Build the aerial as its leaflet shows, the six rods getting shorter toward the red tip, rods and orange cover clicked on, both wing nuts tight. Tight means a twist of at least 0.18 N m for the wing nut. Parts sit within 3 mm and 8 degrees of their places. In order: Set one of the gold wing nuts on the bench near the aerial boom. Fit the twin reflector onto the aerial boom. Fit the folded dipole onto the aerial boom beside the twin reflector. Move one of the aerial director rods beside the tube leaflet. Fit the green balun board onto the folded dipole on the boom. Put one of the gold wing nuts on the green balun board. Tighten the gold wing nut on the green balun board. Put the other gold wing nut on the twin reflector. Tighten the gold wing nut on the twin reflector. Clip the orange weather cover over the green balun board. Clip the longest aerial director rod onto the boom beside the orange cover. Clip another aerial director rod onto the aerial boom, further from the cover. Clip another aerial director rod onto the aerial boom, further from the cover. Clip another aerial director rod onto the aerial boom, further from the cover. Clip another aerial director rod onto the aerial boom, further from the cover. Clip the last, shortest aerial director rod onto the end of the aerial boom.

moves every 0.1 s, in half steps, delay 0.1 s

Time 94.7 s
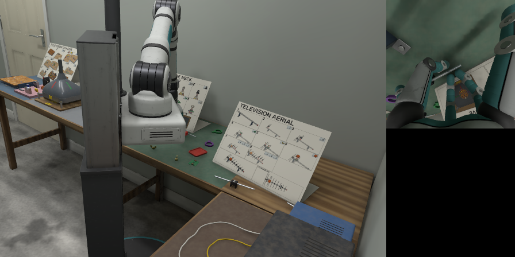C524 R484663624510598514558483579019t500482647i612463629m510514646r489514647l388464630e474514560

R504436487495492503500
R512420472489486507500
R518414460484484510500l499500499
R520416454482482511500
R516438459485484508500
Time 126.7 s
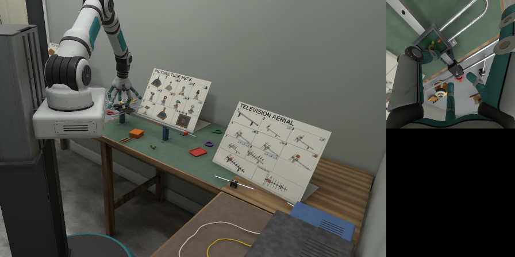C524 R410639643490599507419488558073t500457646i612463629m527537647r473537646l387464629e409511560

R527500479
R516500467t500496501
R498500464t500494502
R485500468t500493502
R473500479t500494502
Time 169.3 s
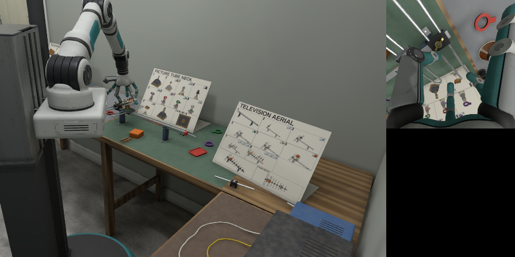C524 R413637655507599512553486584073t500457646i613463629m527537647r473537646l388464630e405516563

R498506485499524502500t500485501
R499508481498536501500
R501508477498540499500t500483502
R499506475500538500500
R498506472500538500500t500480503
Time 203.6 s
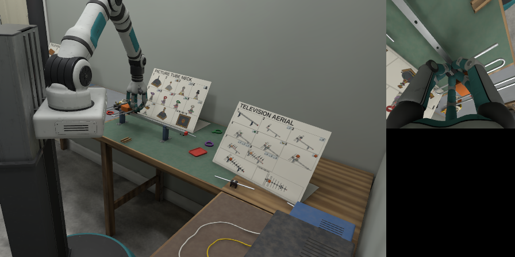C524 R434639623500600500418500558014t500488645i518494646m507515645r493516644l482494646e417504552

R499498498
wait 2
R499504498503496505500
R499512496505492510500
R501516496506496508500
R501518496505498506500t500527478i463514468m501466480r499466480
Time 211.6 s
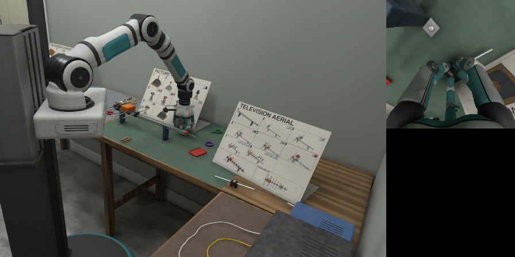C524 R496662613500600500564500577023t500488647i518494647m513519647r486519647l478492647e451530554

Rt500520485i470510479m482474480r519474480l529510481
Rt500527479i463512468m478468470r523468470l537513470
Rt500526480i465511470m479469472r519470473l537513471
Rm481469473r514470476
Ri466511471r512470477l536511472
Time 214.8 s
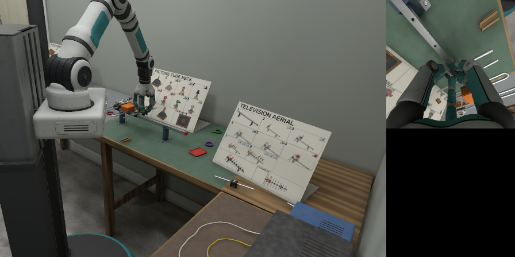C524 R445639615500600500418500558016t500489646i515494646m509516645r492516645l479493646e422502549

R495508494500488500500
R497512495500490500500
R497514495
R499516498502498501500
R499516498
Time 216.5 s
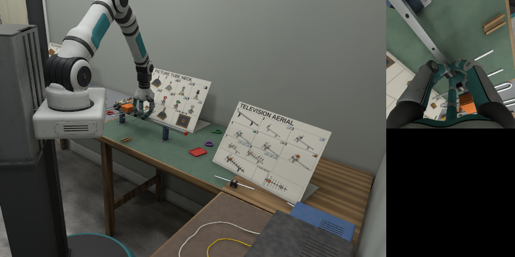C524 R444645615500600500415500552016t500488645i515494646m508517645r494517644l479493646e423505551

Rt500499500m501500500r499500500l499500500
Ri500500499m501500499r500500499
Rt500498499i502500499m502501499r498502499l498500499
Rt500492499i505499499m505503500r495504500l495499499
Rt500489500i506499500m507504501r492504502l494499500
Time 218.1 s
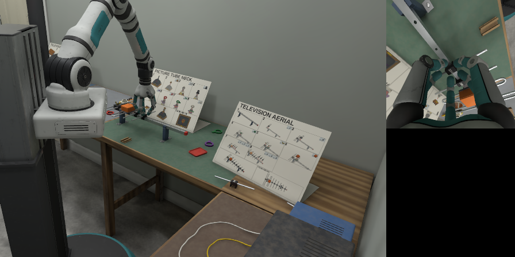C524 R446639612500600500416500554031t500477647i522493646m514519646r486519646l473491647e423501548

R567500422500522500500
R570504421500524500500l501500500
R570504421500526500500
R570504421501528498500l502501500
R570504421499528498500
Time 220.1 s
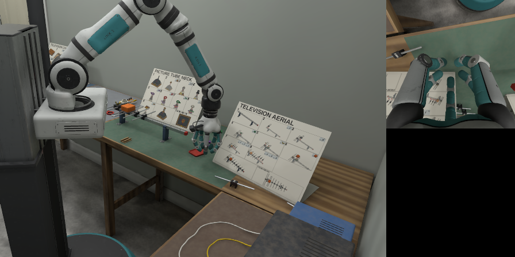C524 R527644524500600500520500598036t500474647i524492646m515521646r485521646l475492647e464503506

R568504420500526500500
R569506423499526498500
R569506423499524498500
R564508425500522500500
R549516442500516500500
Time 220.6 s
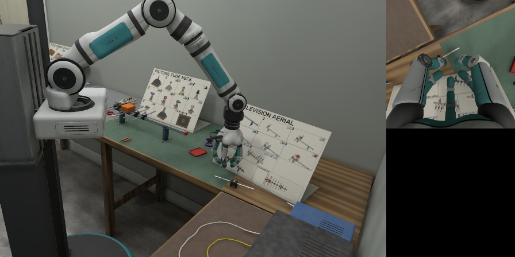C524 R546646502499600500543500590036t500474647i524492646m515521646r485521646l475492647e473512495

R533522460499510498500
R517514480
R504504495
R498500499
R496500499500500500500
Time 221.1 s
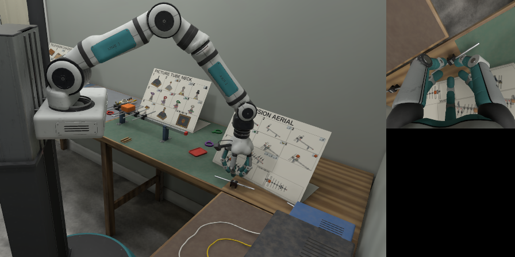C524 R551650497500600500547500588036t500474647i524492646m515521646r485521646l475492647e477516493

R498498499
hold
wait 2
R499516502
R501534504
R501544504
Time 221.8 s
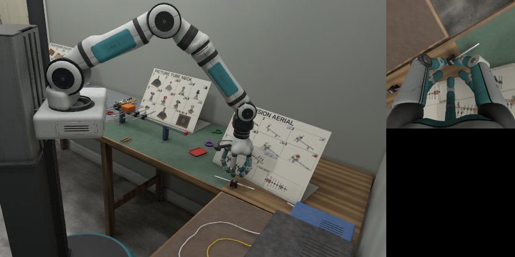C524 R551652497500600500547500588036t500474647i524492646m515521646r485521646l475492647e478519493

R499542502
R498534499
R499526498
R499514498
hold
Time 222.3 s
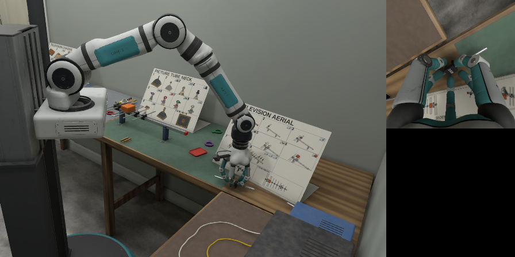C524 R551662498500600500547501588036t500474647i524492646m515521646r485521646l475492647e481525494

hold
R496498499500498500500t500504500i497501500m498497500r502498500l503501500
Rt500505500i496501500m497496500r503496500l505502500
Rt500505500
Rt500505500i496501500m497496500r503496500l505502500
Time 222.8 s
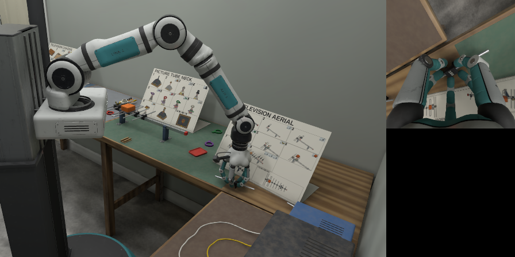C524 R551662498500600500546500589030t500478647i522493646m514519647r487519647l478493647e481525493

Rt500505500i496502500m500500499r500499500l505502500
Rt500505500i496502500r499500500l506502500
Rt500505500i495502500m500500499l501501499
Rt500505500i500501500
Rt500505500i500501499m501500500
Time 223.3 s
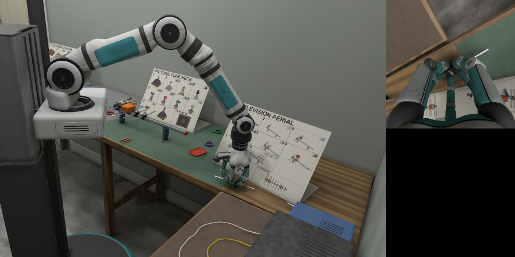C524 R551662498500600500546501589025t500485647i519493648m513519646r487519647l480493648e481525493

Rt500505500m501500500
Rt500505497i491503496m496494497r505493496l508503496
Rt500515490i476508486m487481487r514480486l523508486
Rt500524481i465511473m479471475r521470474l535511474
Rt500526479i462512469m479469472r521468471l537512469
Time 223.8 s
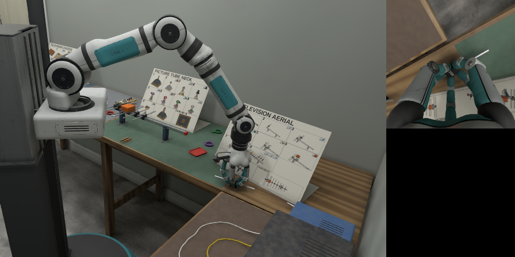C524 R551662498500600500546501589017t500489646i518494646m509517645r491517645l481494646e481525493

Rm486471477r514470477l537512470
Rm488471478r513470477
Rm488470478r512469477
hold
hold
R498470501500498500500t500526480m490469477r511468477
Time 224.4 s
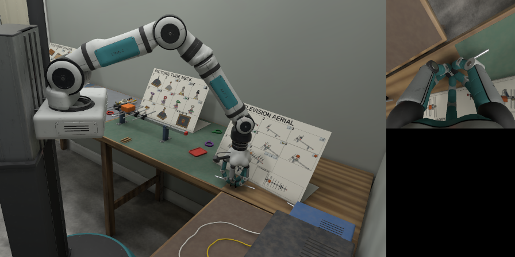C524 R551662498500600500546500589015t500489645i517494646m506516644r494516644l482494646e481525493

R494442506500496500500
R475430526500488500500r509468477l537512470
R456436547500480500500m491469478
R443452564500478500500
R434470574500476500500m492469478r508468477l537512469
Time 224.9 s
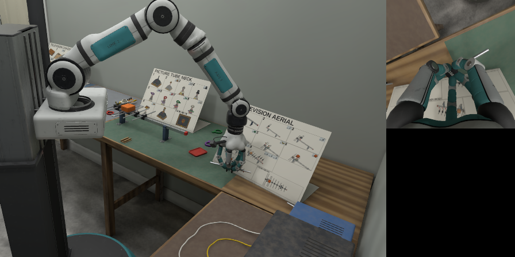C524 R544648506500600499536500593014t500489645i517494646m507516644r494516644l482494646e474513496

R431484577502472501500
R431488577501470502500m493468478r507467477
R431490577499470502500i464513470r506467478
R431490577500470500500m494468479
R429488577502468501500
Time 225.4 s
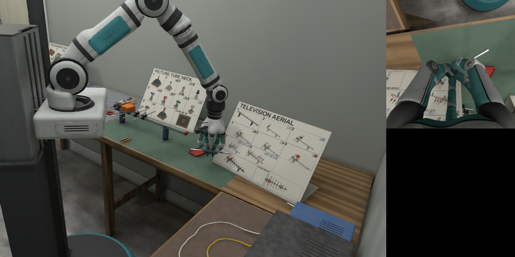C524 R525644528500600499509501600014t500489646i517494646m507516644r493516644l482494646e464503507

R429488577502466501500t500527479m495468478r505467478l536513469
R431490577502466501500m496468478r504467478
R431490577501466502500
R431490577499466502500i464513469m497467479r503466478
R429488577500466500500
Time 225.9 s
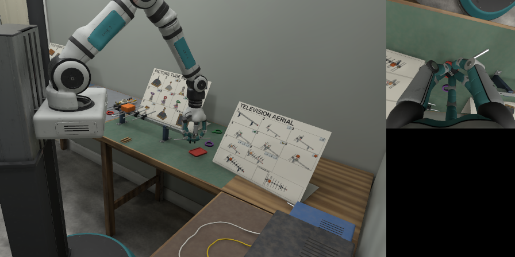C524 R504641553500600499473501596014t500489646i517494646m507516644r493516644l482494646e452497520

R429488577502466501500m498467479r502466479l536514469
R431490577502466501500
R431490577502466501500
R431488577501466502500i464514469m499467479r500466479
R431488577501470502500
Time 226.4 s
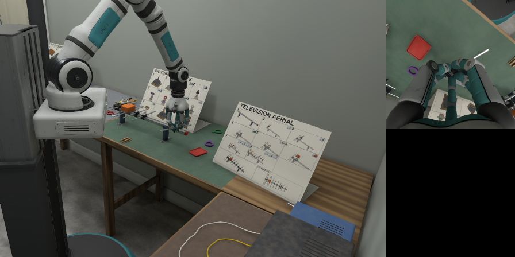C524 R487639573500600499446501584014t500489646i517494646m507516644r493516644l482494646e443496528

R431490577502472501500m500466479r499465479
R429488577502472501500
R429488577502472501500m501466480r498465480
R431492575500476500500
R434496572500480500500
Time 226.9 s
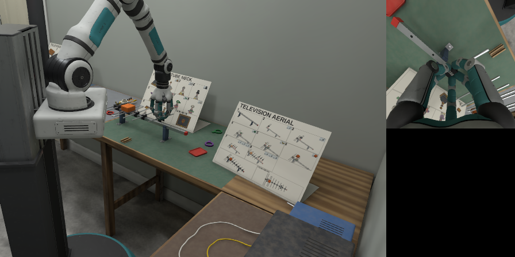C524 R467636595500600500425501566015t500489646i517494646m507516644r493516644l482494646e433496537

R447504557501484502500
R463512539502490501500
R482512518502494501500
R494504505
hold
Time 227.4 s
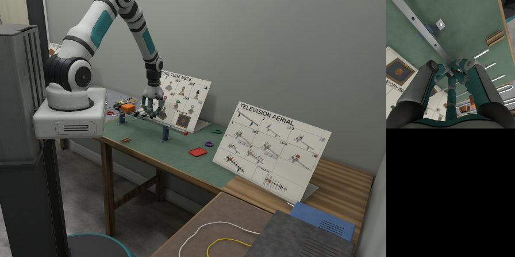C524 R457639607500600500418500557015t500489646i517494646m507516644r492516645l482494646e428500545

hold
hold
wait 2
R499506496500502500500
R497512495
R497516495t500528478m501466480r498466480l537514469
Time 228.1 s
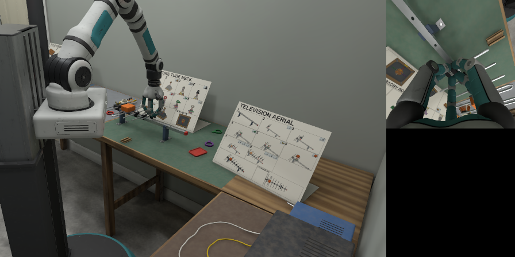C524 R457639607500600500418500558015t500489646i517494646m507516644r492516645l482494646e428501545

R499518498
R499518498
R499518498
R499516498
R499518498
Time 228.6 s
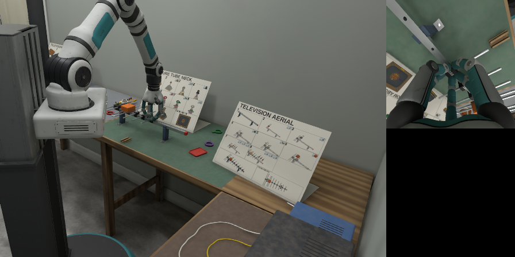C524 R457644607500600500419500558015t500489646i517494646m508516644r493516644l482494646e429503547

R499518498t500526480i464513470m483472475r517471474l536512471
hold
hold
hold
R499506498t500520486i471510479m488477483r513476482l529509480
R499498498t500507496i489504495m495492495r505491495l511503495
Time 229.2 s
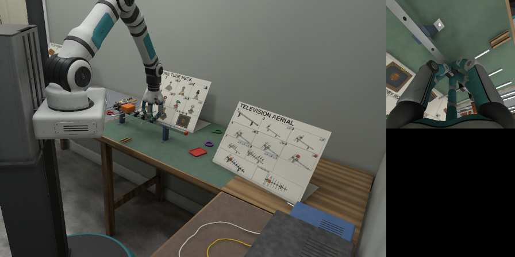C524 R457645607500600500419500558014t500489645i517494646m506516644r494517644l482494646e429504548

R499498498t500499500i499500500m500500501r500500501l501500500
Ri500500499m500501500r500501500l499500500
Rt500500499i500500499r500500499
Rt500500499i500500499m500500499r500500499l500500499
Rt500498499i502500499m502501499r498501499l498500499
Rt500493500i505499500m505504500r495503500l495499500
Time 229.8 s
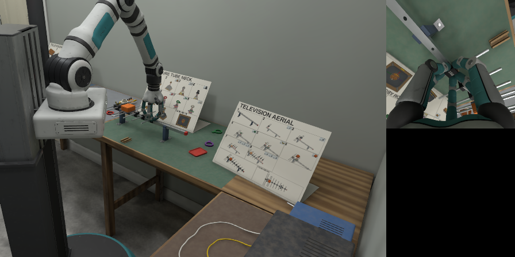C524 R457644607500600500419500558019t500487646i519493646m507519644r493519645l480493646e429503547

R499498498t500490500i506499500m508505501r492504501l494499500
Rt500492501i506499501m508504502r492503502l494499501
Rt500496501i503500501m504501502r496501502l498499501
Ri500500501m501499502r499499501l501500501
Ri498501500m499498501
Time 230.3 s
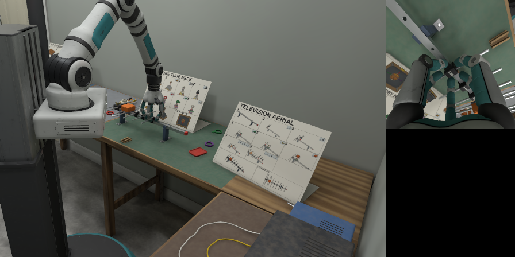C524 R457644607500600500419500558035t500477646i525492647m516522647r485522646l474492647e429503547

Ri497501500m499497500r501497500l503501500
Rm499497500r501498500l503501500
Rm499498500
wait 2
R499480498
R499462498
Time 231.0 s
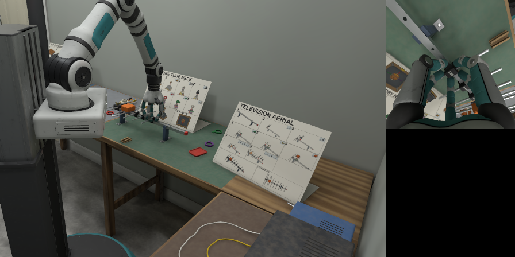C524 R457644607500600500419500558032t500477646i523492647m514519647r486520646l477493647e429502547

R499454498
R499456498
R498474499
hold
R499498498
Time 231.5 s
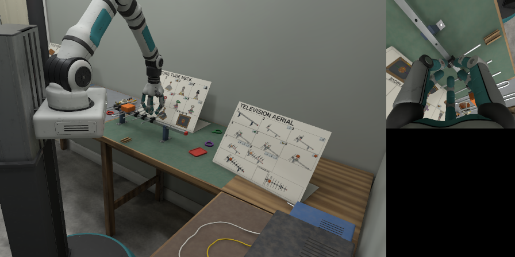C524 R457635607500600500419500558031t500477646i523493647m514519647r486519646l478493647e427498543

hold
hold
B506499500
B516497500
B526494500
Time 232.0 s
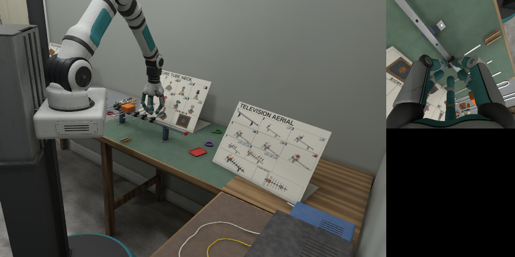C524 R459634607500600500419500558031t500477646i523493647m514519647r486519646l478493647e430498543

R506500500 B535492500
B542491500
B546490500
B547490500
R499498498 B546490500
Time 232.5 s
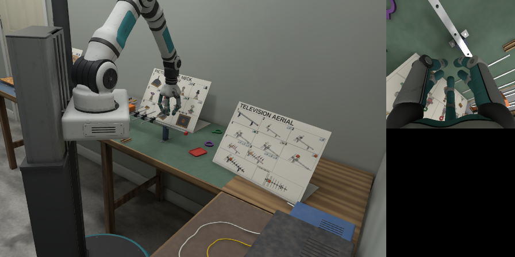C524 R481635607500600500419500558031t500477646i523493647m514519647r486519646l478493647e448498543

B542491500
B536492500
B528494500
B519496500
hold
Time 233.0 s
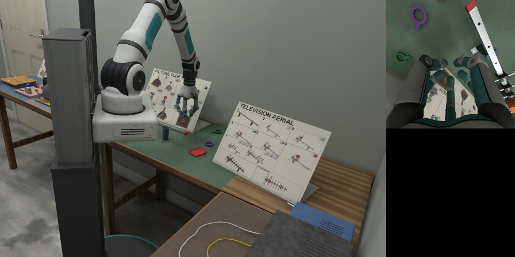C524 R502635607500600500419500558031t500477646i523493647m514519647r486519646l478493647e472498543

hold
hold
hold
hold
hold
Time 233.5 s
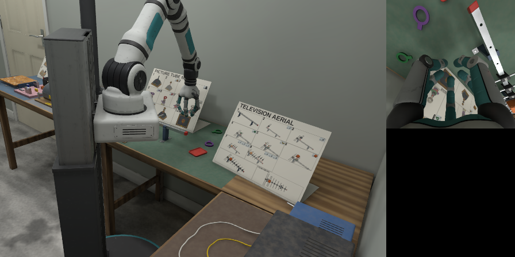C524 R502635607500600500419500558031t500477646i523493647m514519647r486519646l478493647e472498543

hold
hold
R527502500500514500500t500497500i502499500m501502500r499502500l498499499
R557506505500530500500
R580512505500548500500l498499500
R592514507501562498500
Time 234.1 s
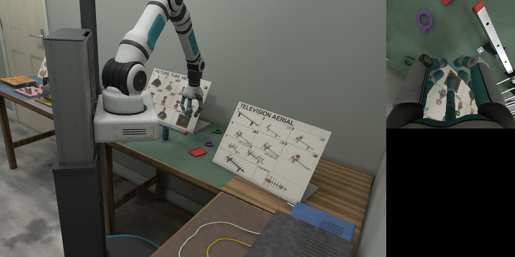C524 R511636608500600500429500570035t500474646i524492647m515521647r485521646l476492646e478502544

R594512508501568498500
R589510508500570500500
R584510507502570501500
R582510506501570498500
R582510506501570498500
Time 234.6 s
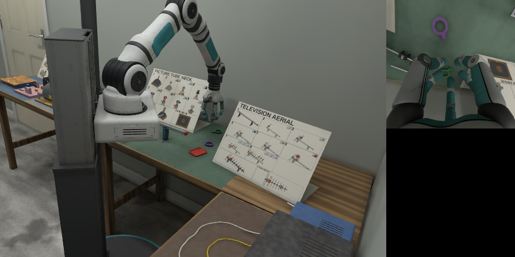C524 R534640610499600500481500598036t500474646i525492647m515521647r485521646l475492647e489511547

R581510508501570498500
R583512508501570498500
R588512508501570498500
R592514507500570500500
R592518507500564500500
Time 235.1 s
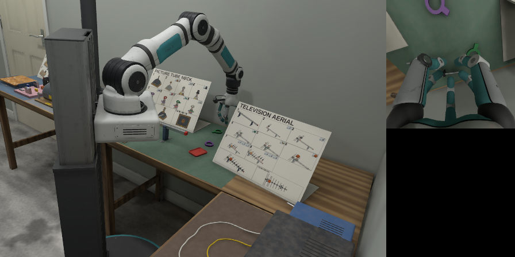C524 R561644613500600500553501585036t500474646i525492647m515521647r485521646l475492647e503530549

R575524506501548498500
R551524503502530499500
R525516501502514499500
hold
hold
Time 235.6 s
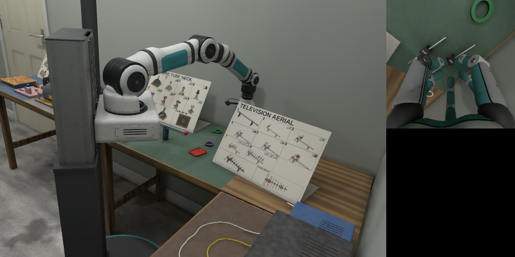C524 R576650614499600500578501563036t500474646i525492647m515521647r485521646l475492647e509545549

R499498498
hold
R499498498
hold
hold
R497514497
